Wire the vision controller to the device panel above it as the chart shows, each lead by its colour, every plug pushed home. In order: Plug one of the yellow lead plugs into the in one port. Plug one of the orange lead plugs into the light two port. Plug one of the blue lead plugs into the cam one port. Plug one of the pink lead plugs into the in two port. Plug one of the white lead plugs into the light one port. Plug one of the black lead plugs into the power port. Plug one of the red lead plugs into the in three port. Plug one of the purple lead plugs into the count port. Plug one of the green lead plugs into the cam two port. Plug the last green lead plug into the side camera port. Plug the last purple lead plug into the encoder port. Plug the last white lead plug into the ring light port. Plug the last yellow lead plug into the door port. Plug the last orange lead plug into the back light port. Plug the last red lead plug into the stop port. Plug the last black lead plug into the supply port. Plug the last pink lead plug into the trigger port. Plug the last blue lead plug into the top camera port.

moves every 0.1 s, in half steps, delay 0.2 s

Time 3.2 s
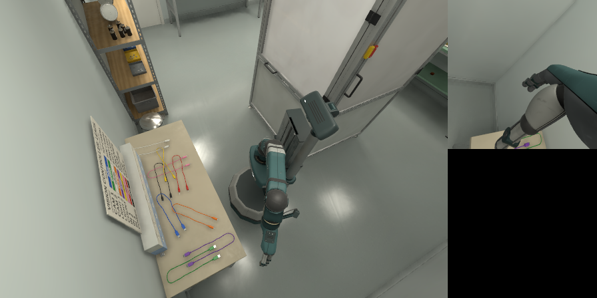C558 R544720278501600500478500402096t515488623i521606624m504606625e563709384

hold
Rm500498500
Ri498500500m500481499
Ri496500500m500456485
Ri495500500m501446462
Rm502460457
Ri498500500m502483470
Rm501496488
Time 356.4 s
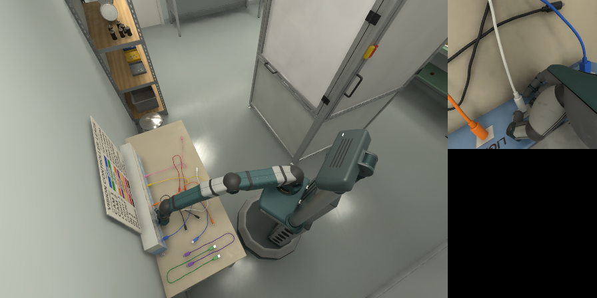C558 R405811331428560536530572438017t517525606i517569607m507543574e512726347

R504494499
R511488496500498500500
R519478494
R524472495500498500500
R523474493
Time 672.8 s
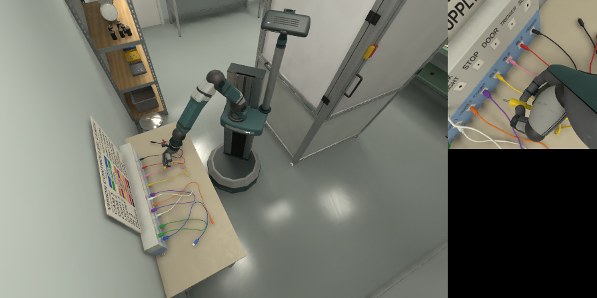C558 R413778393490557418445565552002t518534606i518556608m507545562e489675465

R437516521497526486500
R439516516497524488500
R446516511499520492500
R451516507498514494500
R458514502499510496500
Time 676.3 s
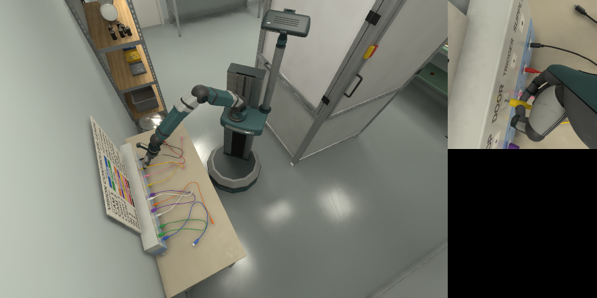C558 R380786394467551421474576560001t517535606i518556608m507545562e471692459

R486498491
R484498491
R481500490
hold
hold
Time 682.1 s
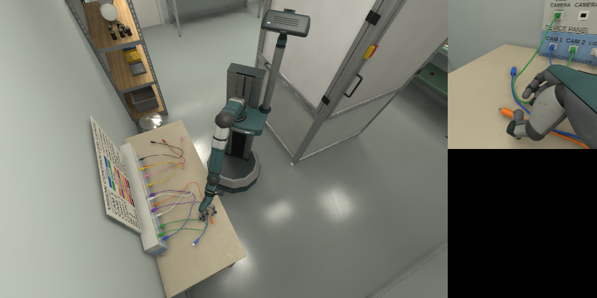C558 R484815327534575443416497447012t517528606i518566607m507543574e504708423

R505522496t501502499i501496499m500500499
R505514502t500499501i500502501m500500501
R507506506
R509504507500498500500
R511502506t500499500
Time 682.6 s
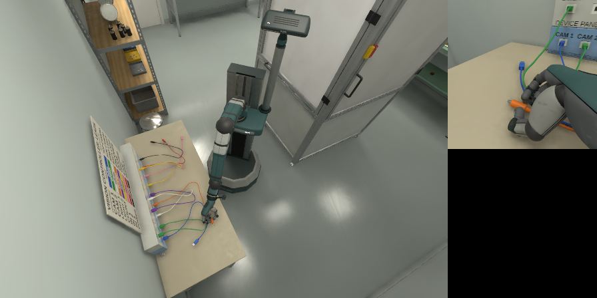C558 R486820325534575443417495444009t518530606i518564607m507543574e505712420

R509502507
R507504506
R505506502
R503508501
hold
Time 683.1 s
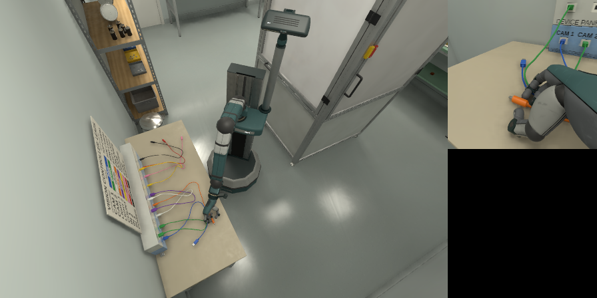C558 R488821326534575444418495443011t517529606i518566608m507543574e505712420

hold
Rm499501500
hold
Rt500505500i500495500
hold
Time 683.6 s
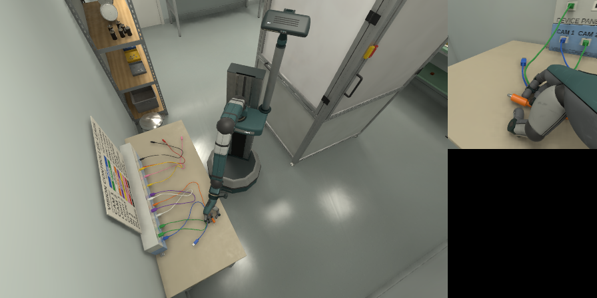C558 R489822327534575444418495443011t518529606i518566608m506544574e505712420

Ri499500500
hold
Rm500500501
Rt499501500
Rt499502500
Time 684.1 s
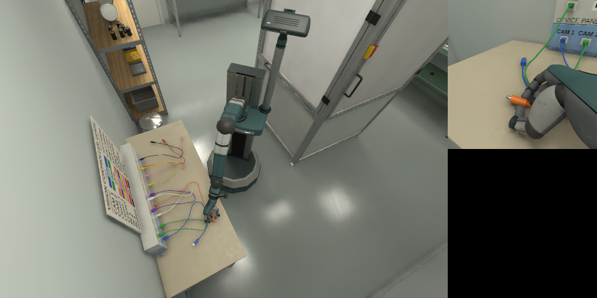C558 R489822327534575444418495443006t518534606i517565608m506544574e505712420

hold
Rt500502501
hold
Rt500501500
hold
Rt500498499i501498499m500500499
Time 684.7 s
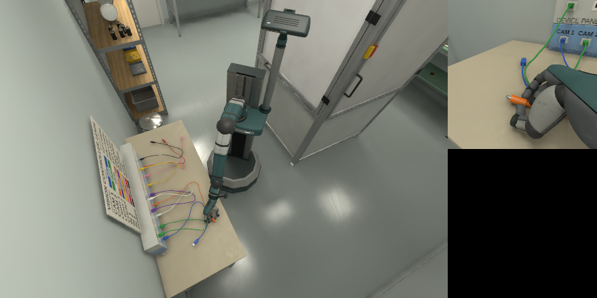C558 R489822327534575444418495443003t518536607i517565608m506544574e505712420

Rt500500498i501495498m500500497
Rt500501498i501495498
Rt500502499i500496499m501500497
Rt500502499i500497499m501500497
Rm500500497
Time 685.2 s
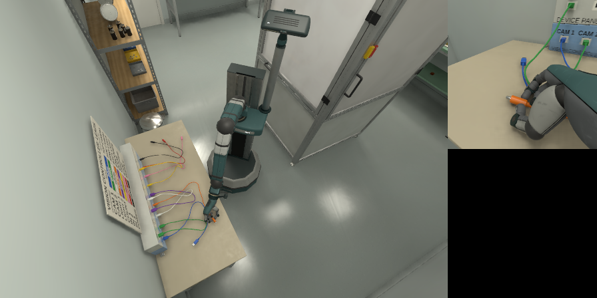C558 R489822327534575444418495443001t518536605i518561607m506544571e505712420

Rt500503499m500500497
Ri500497499m500500497
Rm500500497
Rm500500497
Rm500500497
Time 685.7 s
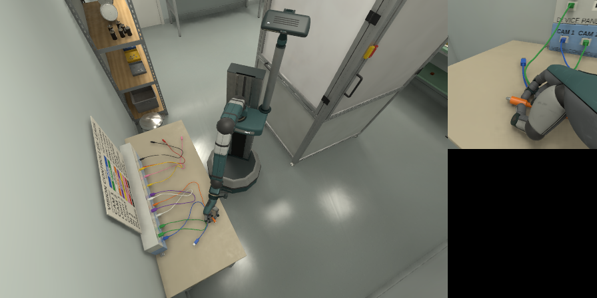C558 R489822327534575444418495443000t518537605i518560607m506544567e505712420

Rt500503499m500501498
Rm500501498
hold
R500496500t501505498i501495498
R500488500t501508496i501492497
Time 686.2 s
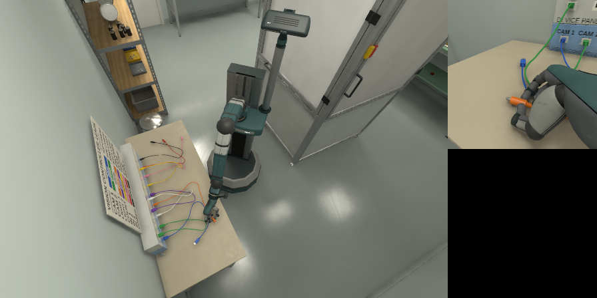C558 R489822327534575444418495443001t518537605i518560607m506545563e505712420

R500478500
R499468503t501508496
R496458506499502498500t501509496
R493446514500506494500i502492496
R490436523500510489500
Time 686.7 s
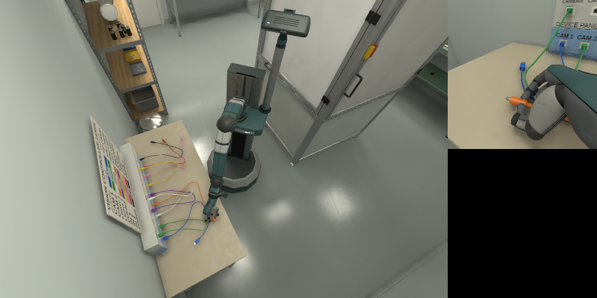C558 R488817327534575444418495444000t518537605i518560607m506545562e506707423

R486426529501512487500
R480424536500516485500
R476426542500518483500
R473434545501522480500
R468442545500524478500
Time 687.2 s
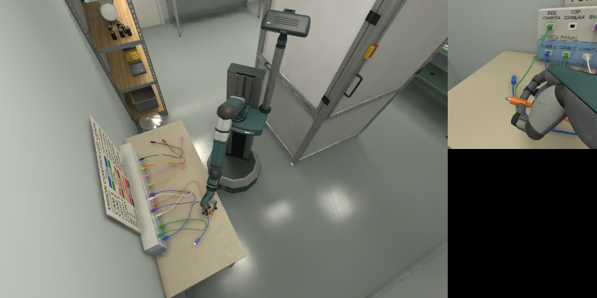C558 R484798334536571439412505453000t518537606i519560607m506545562e506690434

R466450544500524478500
R465460542500524478500
R461468542498526479500
R459474542498526479500
R459474542498526479500
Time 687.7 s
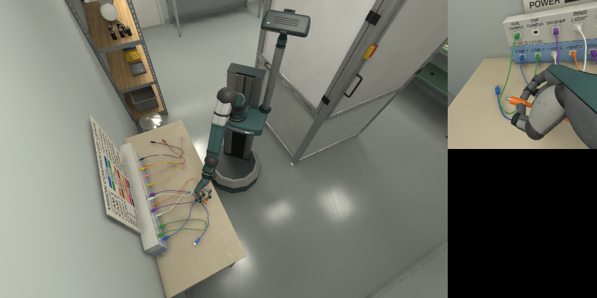C558 R476784346535563431406523474000t518537606i519560607m506545562e506679446

R461474542498528479500
R460474540498528479500
R458476540498528479500
R459476542496528480500
R459474542497528482500
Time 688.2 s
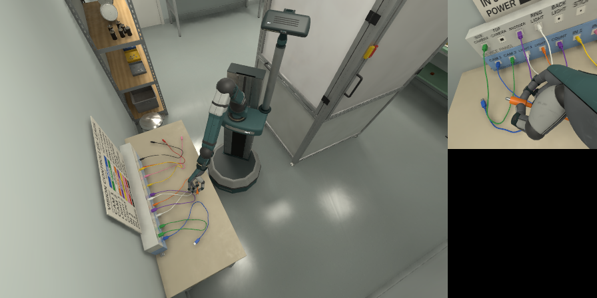C558 R465777356527555421409541497000t518537606i519560607m506545562e505674455

R458476540497528482500
R456482535497528482500
R451490528497530482500
R446496521497530482500
R441502515495530483500
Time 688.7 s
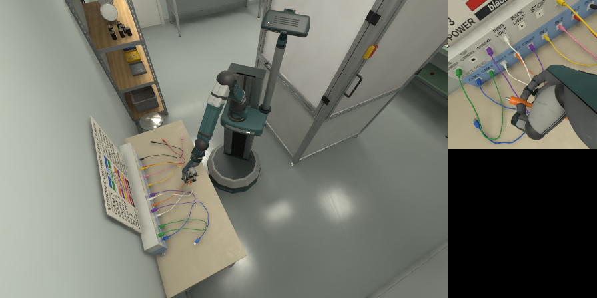C558 R453771366515549414420557518000t518537606i519560607m506545562e505671462

R440510507495528483500
R436518502495528483500
R434520501495530483500
R431520500495530483500
R433520499495528483500
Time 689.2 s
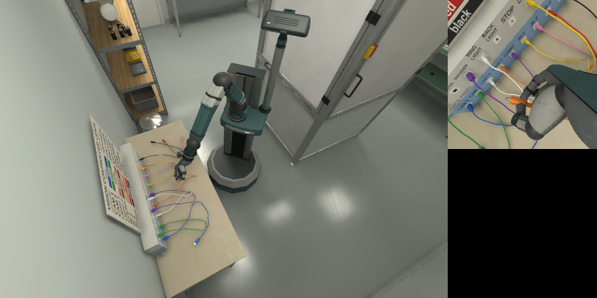C558 R437773368499544410438570535000t518537606i519560607m506545562e498675458

R433522499494528485500
R433520499494528485500
R435520498494528485500
R436520497495526487500
R440520496496522489500
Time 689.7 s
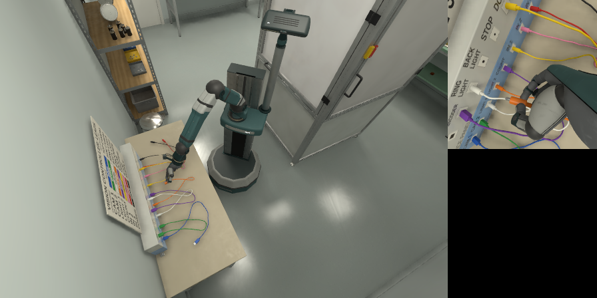C558 R419778367481541411461580545000t518537606i519560607m506545562e489682453

R446518494498518490500
R451516491500514494500
R460514492499508496500
R469512493
R478508494500502500500
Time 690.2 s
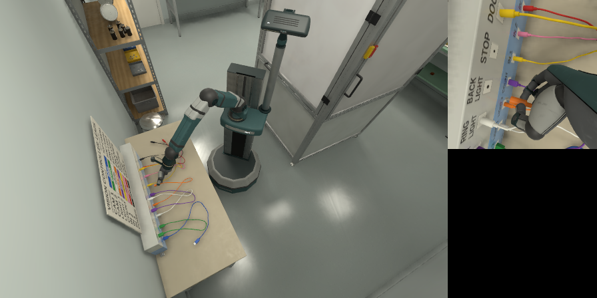C558 R404783365470541414476584548000t518537606i519560607m506545562e481691448

R485506495
hold
R497500499
hold
hold
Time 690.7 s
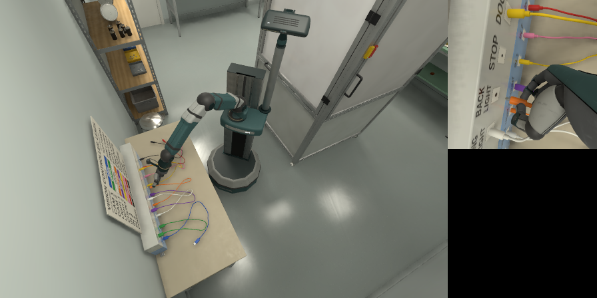C558 R400785363469541414477584549000t518537606i519560607m506545562e479694447

R490500496503498501500t502511494i501490495
R480500493504496500500t503517489i502484491m500500501
R483502496t504519488i503483490
Ri503483489
Ri503482489
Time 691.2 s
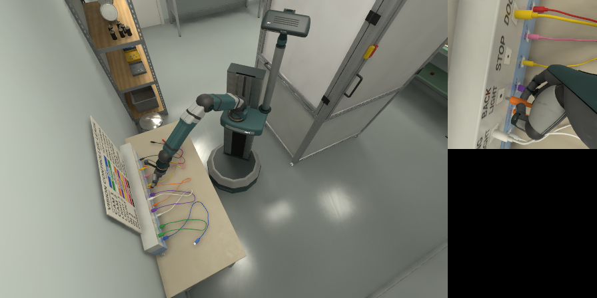C558 R397786362470543415476583550000t518538606i519560608m506545563e477696446

Rt503517489i504484490m500500499
Rt502513492i503487493
R500500500502498499500t502509495i502491496m500501498
R498498501508492499500t501508496i501492496
R496498500516488496500
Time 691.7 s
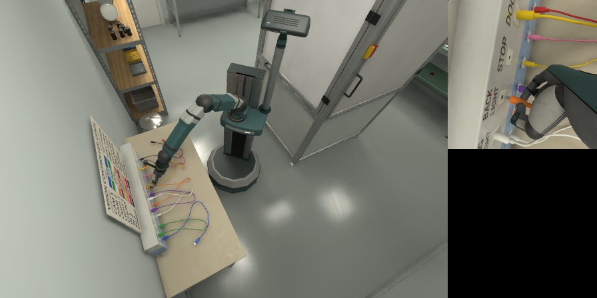C558 R397785362471543415476583550000t519538606i521560608m506545562e477697446

R493498499516488496500m500499501
R492500497511490496500
R490500496t501509495i501491495
R489498494
R492500497t501510494i502491495
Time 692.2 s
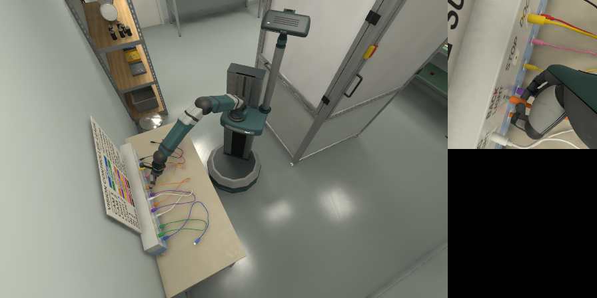C558 R395786362479553418474578557000t519538606i518560608m506545562e475700445

Rt502511494i502490495
Rt502513492i502488493
Rt503515491i503486492
R497500497t503518489i503484490
R494500496500500500500t504519488i504483489
R489500494
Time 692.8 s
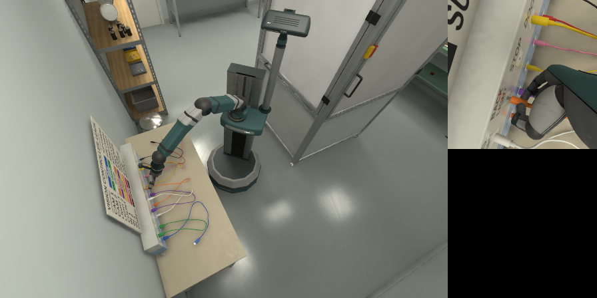C558 R395786362479553418474578557000t518538606i518560607m506545562e475701445

R486500493i503482489
R484502491
hold
Rt504518489
hold
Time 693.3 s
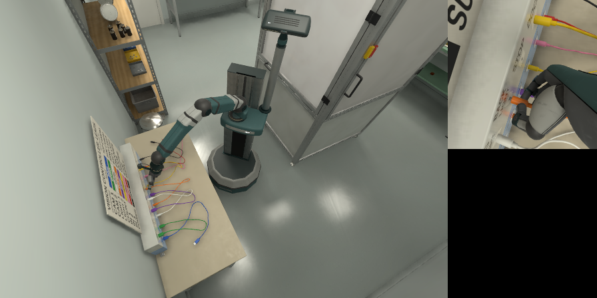C558 R394786361480553418473578557000t516538605i518560607m506545562e474703444

hold
R488500492
R486500491
hold
hold
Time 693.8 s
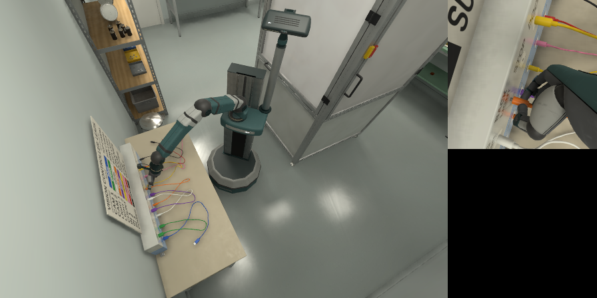C558 R393786361479553418474578557000t515538605i518560607m506545562e473703444

hold
R494500496
R499500498500500500500
R500500500
hold
